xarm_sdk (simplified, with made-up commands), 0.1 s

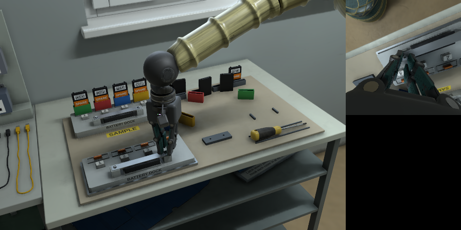R 692 42 79, 0 0 -100, 84 54 0, 15. Base. Camera 71 503 667, 66 -52 -54, -64 -76 -5
arm.set_servo_cartesian([691.8, 41.6, 78.7, 179.9, -0.2, 122.6])
arm.set_gripper_position(111)
base.move(0.0, 0.0, 0.0)

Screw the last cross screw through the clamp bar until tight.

arm.set_servo_cartesian([695.0, 45.4, 78.5, 179.7, 0.0, 148.6])
